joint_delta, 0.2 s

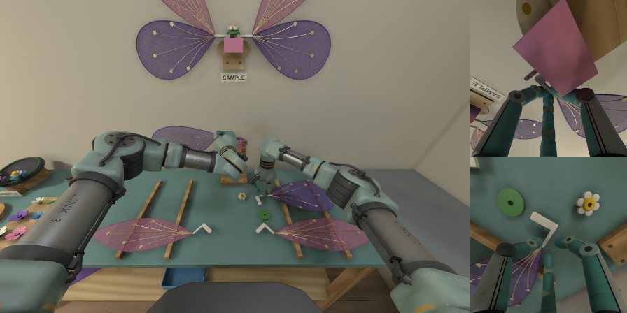R joints 78 17 -79 62 112 -110 64, 620 -129 53, 0 0 -100, 97 24 0, 24, tips 0 -20 147, 17 10 147, -17 10 146. L joints 96 11 -112 92 41 -106 137, 723 51 287, 98 18 -4, -6 14 -99, 1, tips 0 12 146, 4 -5 144, -6 -4 146. Torso joints 323. Base. Head 0 34. Camera 116 -1 595, 82 0 -57, 0 -100 0

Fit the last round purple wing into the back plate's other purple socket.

R481494502487474522482501t500500499i500500500m500500500 L490497489494491501512523t500476485i476517479m527517476 B500500500
